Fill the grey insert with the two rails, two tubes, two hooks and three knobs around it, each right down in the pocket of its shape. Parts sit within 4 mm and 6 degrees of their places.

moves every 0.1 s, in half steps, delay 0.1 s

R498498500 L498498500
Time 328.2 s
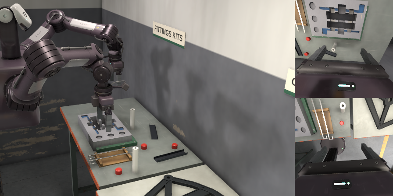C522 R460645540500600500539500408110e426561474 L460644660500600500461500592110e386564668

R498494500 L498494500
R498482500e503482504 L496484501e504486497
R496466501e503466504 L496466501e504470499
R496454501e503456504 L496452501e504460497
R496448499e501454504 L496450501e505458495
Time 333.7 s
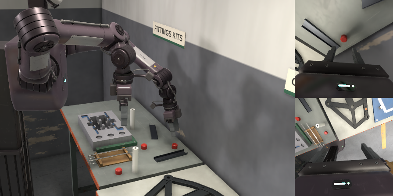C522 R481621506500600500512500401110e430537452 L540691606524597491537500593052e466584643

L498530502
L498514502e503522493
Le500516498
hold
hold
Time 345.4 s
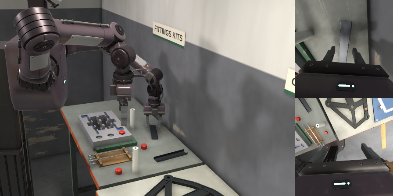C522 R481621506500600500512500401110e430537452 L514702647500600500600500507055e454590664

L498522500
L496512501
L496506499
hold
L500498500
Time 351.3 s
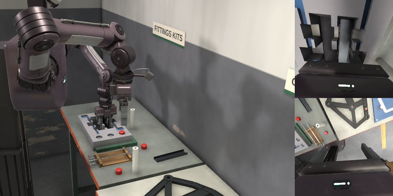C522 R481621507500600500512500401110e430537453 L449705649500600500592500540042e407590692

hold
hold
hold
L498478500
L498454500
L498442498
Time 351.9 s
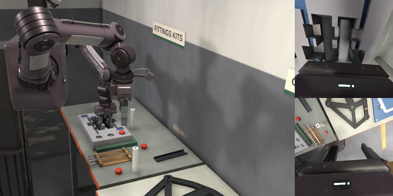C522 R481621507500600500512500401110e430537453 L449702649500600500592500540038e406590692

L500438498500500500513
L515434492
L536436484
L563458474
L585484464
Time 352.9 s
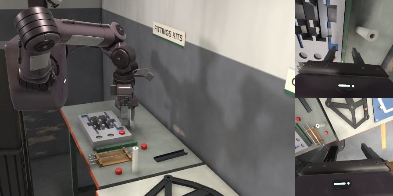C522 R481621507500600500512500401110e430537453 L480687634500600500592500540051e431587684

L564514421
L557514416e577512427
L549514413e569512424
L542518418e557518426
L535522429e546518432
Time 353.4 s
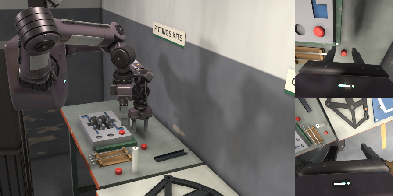C522 R481621506500600500512500401110e430537453 L497692609500600500592500539051e456592662

L523522454e529518451
L511520478e514518471
L503510493e506510487
Le503500495
L498498502
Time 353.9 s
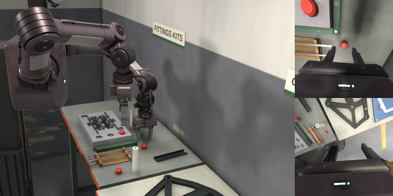C522 R481621506500600500512500401110e430537452 L501696602500600500592500539051e460595654

hold
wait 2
L496500503
L497500505
hold
hold
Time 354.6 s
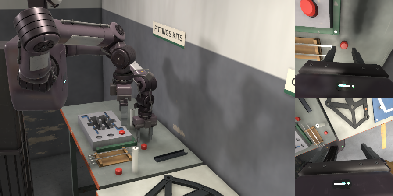C522 R481621506500600500512500401110e430537453 L501696602500600500592500539051e460595655

hold
L498512502
L498526502
L498530502
L498528502500500500469
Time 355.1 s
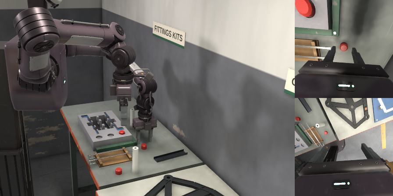C522 R481621506500600500512500401110e430537453 L501700603500600500592500540051e460596654

L496522503
L498514500
L498506500
hold
hold
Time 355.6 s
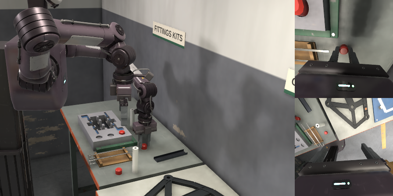C522 R481621506500600500512500401110e430537453 L501705603500600500592500540029e460599653

hold
L496478501
L486456504
L457446509
L423450514
L406456519e465476556
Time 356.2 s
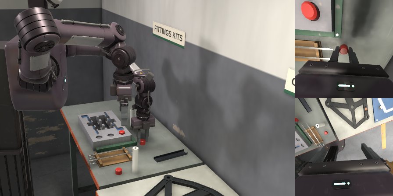C522 R482621506500600500512500401110e430537452 L495696604500600500592500540029e456594661

L400462520e462480553
L400466520e461486547
L402470518e460490543
L408480517e463494536
L421490515e468498529
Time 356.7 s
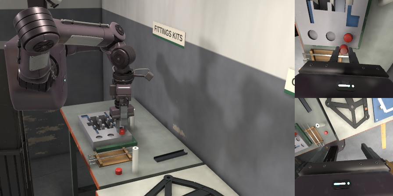C522 R481621506500600500512500401110e430537453 L470687609500600500592500540029e447591672

L449508510
L479520505
L494516501
hold
hold
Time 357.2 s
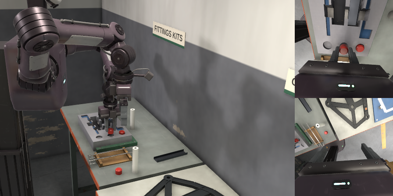C522 R481621506500600500512500401110e430537453 L459689611500600500592500540029e442592676

hold
hold
hold
L498508500
L498516502
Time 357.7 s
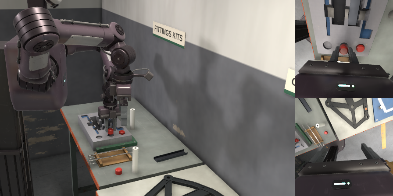C522 R481621506500600500512500401110e430537453 L459689611500600500592500540029e442592676

L498518502
L498516500
L498514498
L498510500500500500510
L498504500500500500508
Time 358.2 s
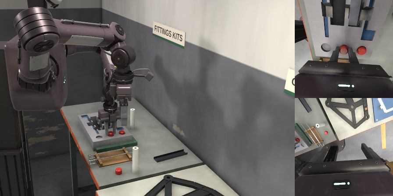C522 R481621506500600500512500401110e430537453 L459693611500600500592500540029e442594676

hold
hold
L498500500
hold
hold
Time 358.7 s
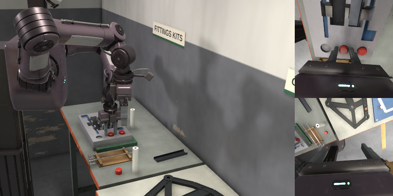C522 R481621506500600500512500401110e430537453 L459694611500600500592500540037e442595676

hold
L498478500
L504458499500502500518
L534462499500508498500
L566476497502518498500
L587492498503536495500e535484468
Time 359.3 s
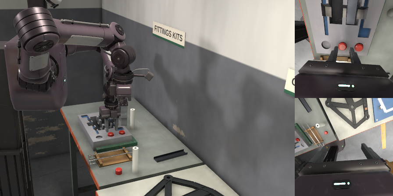C522 R481621506500600500512500401110e430537453 L464687611501600500594499535037e444591675

L593504497505550493500e539484463
L592510495507556491500
L588512492509558491500
L585512488509558492500
L586512482511558492500
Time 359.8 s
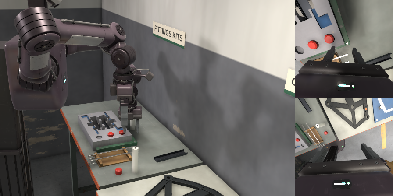C522 R481621506500600500512500401110e430537453 L487689609507600504600494492055e453589666

L583512474511556492500e542492436
L580512469511556494500
L579510461513558494500
L576510455513558494500
L573512450514556496500
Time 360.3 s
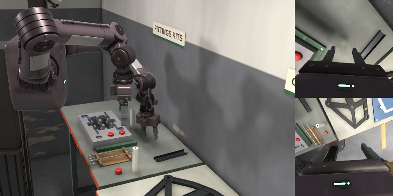C522 R481621506500600500512500401110e430537453 L511693602515598509580493441055e464588649

L571512448515554495500
L567510449512542496500
L557510454508526497500
L543508467504512497500
L527502479
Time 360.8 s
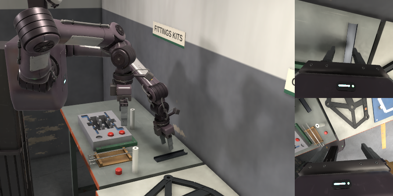C522 R481621506500600500511500401110e430537453 L532697587522597512547500412055e470592622

L509500492
hold
hold
L498498502
L498498502500502500500
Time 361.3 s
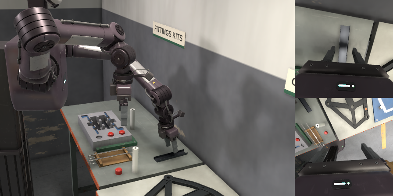C522 R481621506500600500512500401110e430537453 L534697585523597512547500412055e470593620

hold
hold
L496512503
L499526504
L496532503
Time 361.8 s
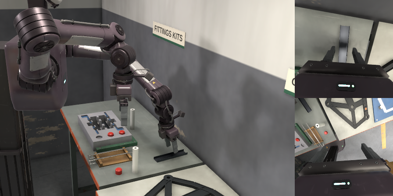C522 R481621506500600500511500401110e430537453 L534699585523597512546500411055e470595619

L496530501500500500470
L498522500
L498512502
L496504503
hold
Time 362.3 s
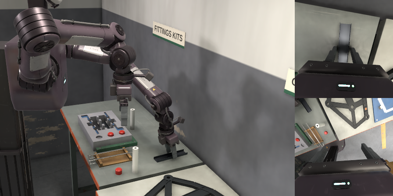C522 R481621506500600500512500401110e430537453 L535705585523597512546500411038e469599616

L496500503
hold
hold
L494476503
L489454506500502500500
L462440516500508500500e506442552
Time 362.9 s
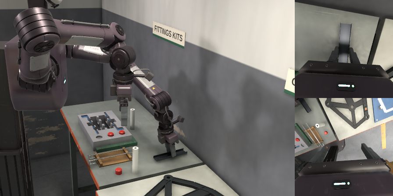C522 R481621506500600500512500401110e430537453 L534702585523597512546500411033e469598617

L427440526500518502500
L406452533499530506500
L398466535499540508500
L396478535499548508500
L396484535499552508500
